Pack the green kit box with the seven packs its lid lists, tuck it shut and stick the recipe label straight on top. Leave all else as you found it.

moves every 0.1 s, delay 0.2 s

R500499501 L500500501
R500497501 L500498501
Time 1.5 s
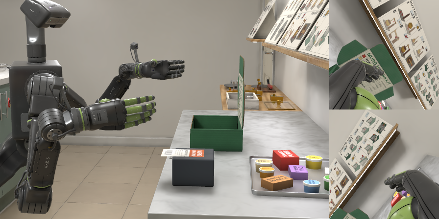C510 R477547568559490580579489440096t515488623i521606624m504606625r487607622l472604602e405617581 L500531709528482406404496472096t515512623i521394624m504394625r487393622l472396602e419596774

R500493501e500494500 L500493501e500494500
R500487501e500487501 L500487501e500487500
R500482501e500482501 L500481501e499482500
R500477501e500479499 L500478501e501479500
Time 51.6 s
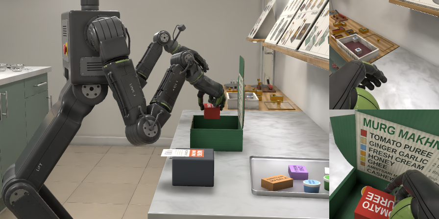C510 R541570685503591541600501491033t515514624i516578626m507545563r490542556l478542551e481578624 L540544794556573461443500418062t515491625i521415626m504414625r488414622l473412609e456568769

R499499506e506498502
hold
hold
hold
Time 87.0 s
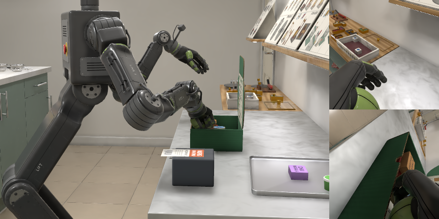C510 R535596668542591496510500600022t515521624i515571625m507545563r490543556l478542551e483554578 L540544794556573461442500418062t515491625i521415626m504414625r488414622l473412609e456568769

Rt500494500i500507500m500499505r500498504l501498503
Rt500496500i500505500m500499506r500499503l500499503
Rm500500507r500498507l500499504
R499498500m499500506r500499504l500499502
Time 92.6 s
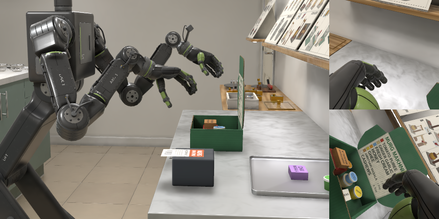C510 R512556655552585487576461552079t515499624i521593626m504594625r487595622l472594608e431567600 L549544754539571442417500445057t515488625i521417626m504416625r488415622l473413609e461569764

R538472526513511483500t500507500i500493500m500496500r500498500 L499508476493489493500e480512489
R539472526514511482500t500510500i500492500m500495500e516508547 L500508475493488493500e481512488
R539472526514511481500t500501500i501500500m500499500e522499536 L500507475493489493500e483510487
R539472526514512481500t500496500i500502500m500499500e528491527 L499507476493490493500e484509486
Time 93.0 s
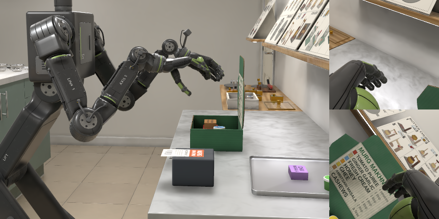C510 R528545665567574492572438533071t515505625i521590626m504592625r487590622l472592608e438572617 L550547746552563442425501434059t515490625i521416626m504416625r488415622l473413609e454574762

R536474525513511483500e529487523 L499507478493490494500e486507487
R531477522511509485500e527485520 L499505483495492495500e490505488
R523482517508506488500e522486514 L499503487496495496500e494503492
R514488510505504493500e515489508 L499502492497497498500e497501498
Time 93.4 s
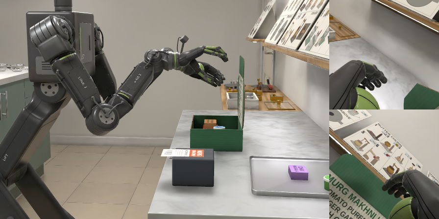C510 R546533676583555492556417507069t515505625i521589626m504590625r487590622l472592608e450570631 L551550736566551446437500423059t515490625i521416626m504416625r488415622l473413609e447578756

R507493505503502496500e509493504 L499500495499498499500e499500501
hold
hold
hold
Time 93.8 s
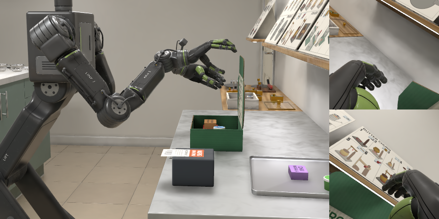C510 R554528682589546491545411496071t515504625i521590626m504590625r487590622l472592608e457565635 L551551732571546448441499419059t515490625i521416626m504416625r488415622l473413609e445579754

hold
hold
R499499498 L498497500
hold
hold
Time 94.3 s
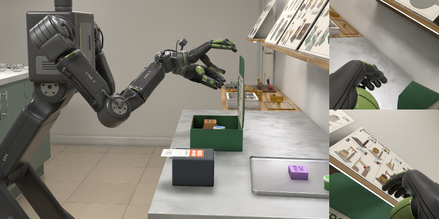C510 R554528682589545491545411496071t515504625i521590626m504590625r487590622l472592608e457565635 L551551732571547448441499419059t515490625i521416626m504416625r488415622l473413609e445579754

L499499499
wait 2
R506502499
R516506498
R524510497500500501500
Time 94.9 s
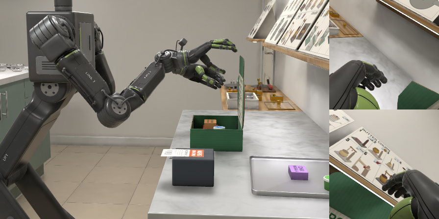C510 R554528682589545491545411496071t515504625i521590626m504590625r487590622l472592608e457565635 L551551732571547448441499419059t515490625i521416626m504416625r488415622l473413609e445579754

R526512497
R521509497
R514506498t500502500i500497500m500495500r500496500l500496501
R504504499500499496500t500508500i500492500l500495501
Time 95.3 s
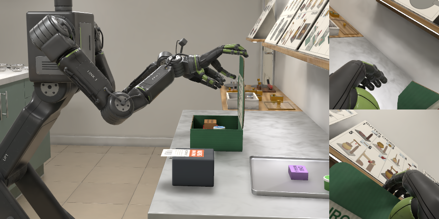C510 R565533680588546491546411496071t515504625i521590626m504590625r487590622l472592608e459563636 L551551732571547448441499419059t515490625i521416626m504416625r488415622l473413609e445579754

R496504499500500490500i500497500m500495500r500496500l500494501e494506496
R492505499499500486500t500502500i500496500m500495500r500495500e491508496
R492504500499500484500t500502500i500496500m500495500l500500501e492507497
R493505499499500484500i500496500m500495500r500495500e495504496
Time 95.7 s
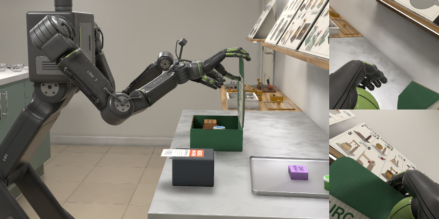C510 R566535680592538491537407497061t515509625i521584626m504585625r488586622l472588609e459563636 L551551732571547448441499419059t515490625i521416626m504416625r488415622l473413609e445579754

R494506499499500483500i500502500r500496500
R495506499499500484500t500503500l500499500
R496506500499500486500t500499500i500499500
R493508500t500505500i500494500m500498500
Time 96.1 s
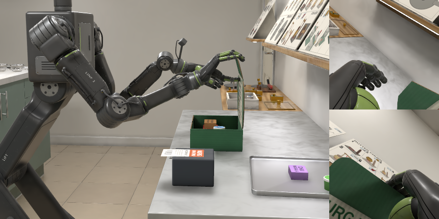C510 R563535681598515491515401499059t515509625i521586626m504580626r488581622l472591609e457565634 L551551732571547448441499419059t515490625i521416626m504416625r488415622l473413609e445579754

R489511500500500500500t501510499i500491499m500497499l500497501
R485517500501501505500t501512499i500490500m500496499l500496501
R484523500501501508500t500498500i500495500m500504500r500501500l500492501
R486528500501500511500i500494500m500506500l500491502
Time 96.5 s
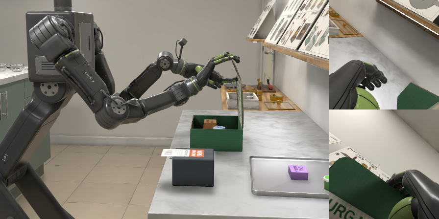C510 R560536681599507491507400500052t515516624i521587625m504578625r487583622l472593608e456565633 L551551732571547448441499419059t515490625i521416626m504416625r488415622l473413609e445579754

R488527500501500513500i500494500l500491501
R489524499502500514500m500503500l500492501
R491523500502500515500i501496501l500493501
R495521500502500514500i500494501m500498501r500497499l500497501
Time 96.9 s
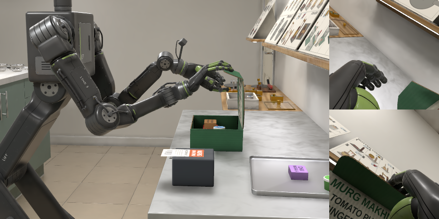C510 R553546682597523491523403499058t515512625i521584625m504585625r487585622l472585609e448571633 L551551732571547448441499419059t515490625i521416626m504416625r488415622l473413609e445579754

R498516499502500512500t500497500i500495501m500499500r500500499l500504500
R492509497504501508500l500506500
R482502494507502505500i500494500m500496499r500502500
R470496489512504504500e478510498
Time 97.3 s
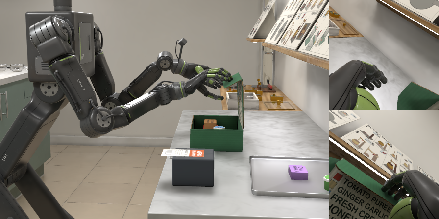C510 R551553682592539492539408496063t515510625i521586626m504589626r487584621l472584610e443574635 L551551732571547448441499419059t515490625i521416626m504416625r488415622l473413609e445579754

R462492484518505504500i500499500m500499500r500498501l500498500e479508491
R467492476523506504500t500505500e486504486 L500498498e501499503
R479494468527508504500t500507500i500501500m500499500e496499481 L502499497500499500500e504498505
R492497463529508505500t500508500i500499500r501500500l500502500e503496480 L505500496500498500500e506498504
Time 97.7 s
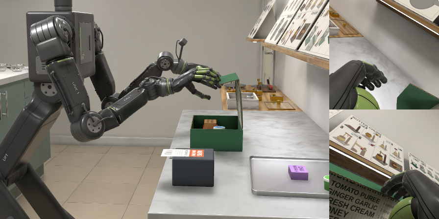C510 R540552678589544495542412478061t515509625i521583626m504586625r487585621l472587610e436577633 L551551732571547448441499419059t515490625i521416626m504416625r488415622l473413609e445579754

R501499461529508505500t500497500i500500499m500498500r500502500e506494480 L506501495500497500500e507497503
R504500460529509505500e503495486 L508501494500497500500e509496503
R505499459529509504500m500499500e499499494 L510501493501496500500e512494504
R505500460529508504500e497501500 L512502492501496500500e514493504
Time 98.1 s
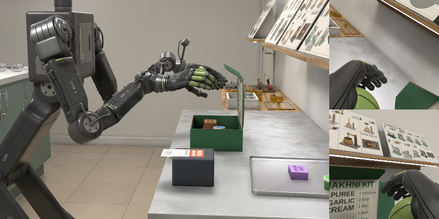C510 R536551662586550506542436436056t515514625i521583626m504585625r488584622l472587609e435576625 L554551730573547450444499417059t515490625i521416626m504416625r488415622l473413609e447578756

R506500461529508505500e499501502 L513502491500495499500e516493503
R513502463528508505500e507496497 L512502492500495500500e514493501
R521504466527508504500e516491492 L510502493500496500500e512494498
R530506476520506503500e521490497 L508501494500498500500e510495499
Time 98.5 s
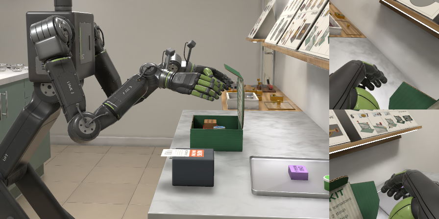C510 R538551647585551517537468413060t515510625i521584625m504585625r487585622l472587609e434576623 L559552727576546454449500414059t515490625i521416626m504416625r488415622l473413609e453575757

R535507488513504502500e524488500 L506500496500498500500e508495501
R529505498506502501500e522487496 L503499498e507495503
R518503502e515490497 L502499499500499500500e506496505
R507501502e507496500
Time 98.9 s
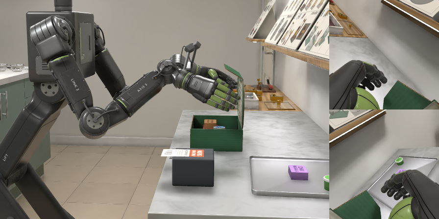C510 R551554636584548525529499404060t515510625i521584625m504585625r487585622l472587609e443572621 L563553725578547458453500412059t515490625i521416626m504416625r488415622l473413609e458572757

R501499501e503498501
hold
hold
L499500500
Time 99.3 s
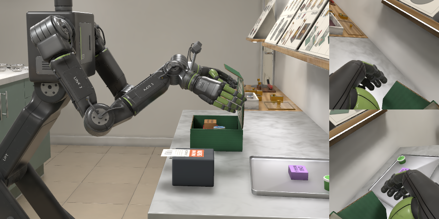C510 R556555637584548525529500404060t515510625i521584625m504585625r487585622l472587609e446569621 L564553724578547459454500411059t515490625i521416626m504416625r488415622l473413609e459571758

hold
R499498501
R499498502 L499500501
hold
hold
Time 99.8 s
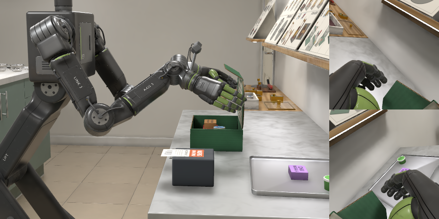C510 R556556637584548525529500404060t515510625i521584625m504585625r487585622l472587609e447569621 L564554724578547459454499411059t515490625i521416626m504416625r488415622l473413609e459571758

R499499500
hold
R501499502 L501499497e504498501
R507499505e508496502 L505499493e510493503
R511499508e513491499 L509499490e514491502
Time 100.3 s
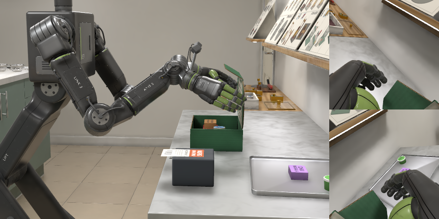C510 R556555637584548525529500404060t515510625i521584625m504585625r487585622l472587609e447569621 L564554724578547459454499411059t515490625i521416626m504416625r488415622l473413609e459571758

R512499509e514490499 L511498488e514490499
R509499509500501500500e512492502 L507499488e512492499
R502498510e508495502 L500498489e507494501
R496498511e504497500 L494498491e503497501
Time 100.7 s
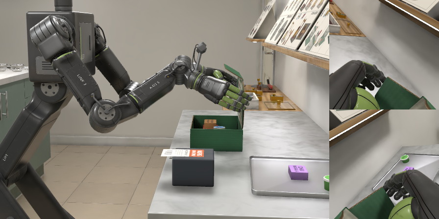C510 R561556640584548525528500404060t515510625i521584625m504585625r487585622l472587609e451566621 L568554720578547459454499411059t515490625i521416626m504416625r488415622l473413609e464568759

R494497511e503497498 L492498491
R493498510e501499498 L491499491500501500500
R491499508r501494500 L489499491r500504500
R489499508r501492500 L488499492i500503500m500503500r501506500
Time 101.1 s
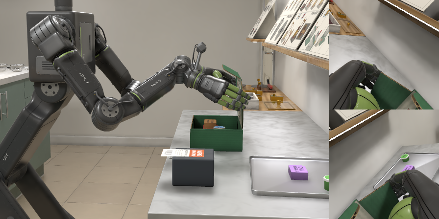C510 R560555644585548524527499404061t515510625i521586625m504585625r487591622l472587609e453565621 L566554717578547459454500411061t515490625i521414625m504414626r487411622l473413609e465567759

R488498509i500496501m500499500r501490500 L487498492i500505500m500504499r501508500
R487498511r502489500 L485498491m500505499r501509500
R484499514i500495501r502488500 L482498489i500506500r501510500e495503500
R482499518500498500500i500494501r502487499 L479498486500502500500i500506500m500505499r502509500e496502502
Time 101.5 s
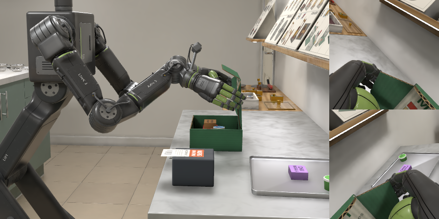C510 R556555645585548523527499404062t515509625i521588625m504585625r486592622l472587609e451566620 L562554716578547460454500411063t515490625i521412625m504413626r487410621l473413609e463569759

R482499520500497500500r501491499 L478499484500503500500r502508500e495503500
R483499522500493500500 L480499481499507500500i500501501
R486499522500488500500i500500499r500494500 L483498481499512499500r501503500
R491499520501485500500 L488498483500515499500i500501500m499502500
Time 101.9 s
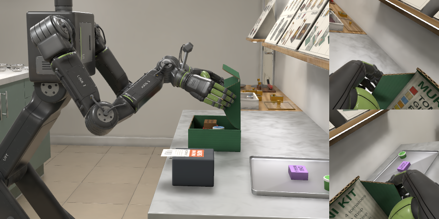C510 R549555653584548526530499405059t515509625i521583626m504584625r488582621l472587609e448568622 L553554710577548457451500413058t515490625i521417625m504416625r488419621l473413609e461570760

R496499517501485500500r499500500 L493499485500514500500r500497500
R499498509500487500500t500504500i500501500m500495500r499497500l500496500 L497499493500513501500t500497500i501499500m500505501r499503500l500505500
R499497495498487501500r499498500 L500498506502513502500
R498496480496484503500m500495500r500499501l500496500 L503497522504516502500t500496500l500505500e503484544
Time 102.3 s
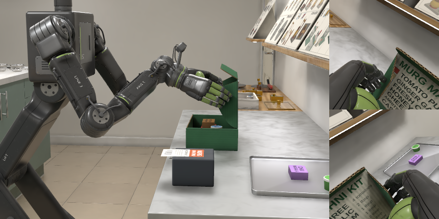C510 R546555660577548542548500412062t515509625i521588625m504584625r488578621l472587609e445569619 L549554703567547442435500424059t515490625i521414625m503419625r488420621l473413609e459571763

R497495467495478505500t500504500m500501500l500497500 L504495534506521503500t500496500i500499500m500502500r500501500l499504500e503473561
R497494461494475505500t500504500l500496500 L505493541507525504500t500496500e501463568
R497493458493474505500 L505493542507527504500t500500499l500502500e499455565
R500493460493473505500t500504500r500498500l500497500 L507493539507527504500t500493499i500505500m500503500l500501500
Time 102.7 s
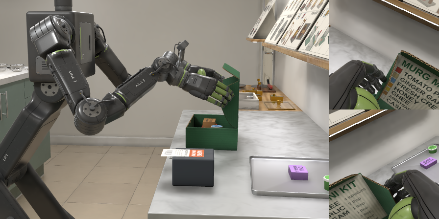C510 R545555651560555558570499429056t515514625i521588625m504582625r488577622l473582610e443563603 L550553713548554431417502444053t515486625i521413626m504423625r488423621l472420609e460564780

R505493467493473504500t500501499i500498500m500499500r500503500l500502500 L511493532507526503500t500492499i500506500m500504500r500501500l500501500
R513493476493473502500t500506499i500495500m500497500r500503500 L517493522507526501500t500496500i500508500m500502500r500502500l500502500
R521493485493474500500t500502500i500490500m500495500r500498500l500498500e526478502 L523494512507526499500t500498500i500501500m500501500
R527493494493474499500i500488500m500495500l500497500 L527494502507526497500t501485497i500508499m500504499
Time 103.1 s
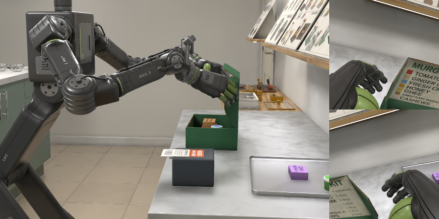C510 R545553637530565570592498462053t515518624i521587625m504583625r488578622l473580610e440544581 L553551727516564424402502481042t515479624i521417626m504427625r488424621l472422609e461545803

R530495502492474498500i500495500m500495500 L529494493506526496500t500502500i500505500m500499500
R527494506493477497500i500495500m500495500l500498500 L526494489505523496500
R518495506495483497500t500505499i500499500m500499500 L517495491504517496500i500502500
R509496503497490498500t500500499i500497500m500498500 L508497495503510497500
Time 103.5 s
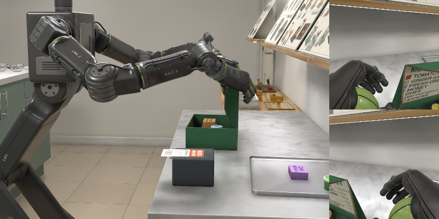C510 R556551635504572570600495500042t515520625i521577625m504577625r488575622l473578610e454536586 L564549726490570430402506520033t516474623i521424625m504428625r488425621l472423609e474537796

R502498501t500499500 L502497498502504499500
R499498501499499499500
hold
hold
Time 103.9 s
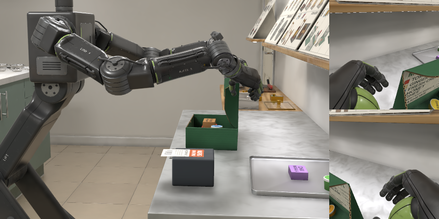C510 R560550636496574567599493514039t515520624i521574625m504574625r488575622l473577610e464532594 L568548724483573434406507533040t515481624i521425625m504426625r488425621l472423609e482533787

R497500509500502500500
R494500518500503500500 L499499499500501499500
R492499524500504499500 L497498492500503499500
R492498527500504499500 L496497485500504499500
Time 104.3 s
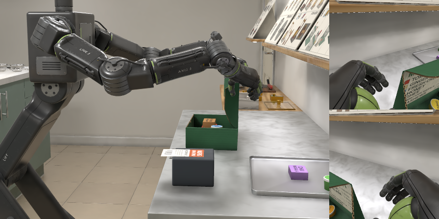C510 R560550639497574567599493512040t515519624i521574625m504574625r488575622l473577610e463532594 L568549724483574434406507533040t515481624i521425625m504426625r488425621l472423609e482533786

R492499526500504499500 L494498480500504498500
R492499524500503499500t500502500r500499500l500499500 L491499480t500499500r500501500l500501500
R490500522500503499500t501501500i500499500m500499500 L488501485501501497500t500495500i500502500m500501500
R488501519499503497500t502502500 L484502491502499495500t501490499i500504500m500502500
